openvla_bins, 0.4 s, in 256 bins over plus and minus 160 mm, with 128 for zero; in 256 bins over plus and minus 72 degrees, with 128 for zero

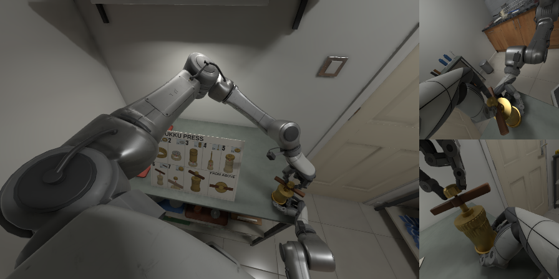R 330 276 656, -47 -16 87, 84 -39 37, 37, tips 13 15 134, 16 88 135, 7 48 68, -11 46 60. L 328 175 557, 3 70 71, -76 -45 48, 10, tips 15 -32 134, 16 -68 135, 7 -48 68, -11 -46 60. Base. Head 32 47. Camera 685, 0 -68 -73

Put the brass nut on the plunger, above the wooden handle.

128 128 128 128 128 128 54 128 128 128 128 128 128 128 128 128 128 128 128 128 129 128 128 172 175 0 128 128 128 128 128 128 128 128 128 128 128 128 128 128 128 128 128
